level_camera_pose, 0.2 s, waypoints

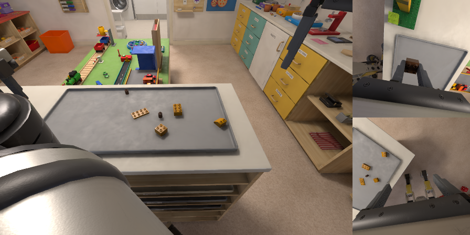R 228 115 202, 0 100 0, 76 0 -64, 110. L -436 272 327, 1 100 0, -1 0 100, 30. Base. Head 40 46. Camera 432, 0 72 70, 100 0 0
R557529301500600500576500436110 L391568332501600500499500600030 B500500500 E500500

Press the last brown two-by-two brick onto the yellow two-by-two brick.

L378566327500600500499500600000 E499500
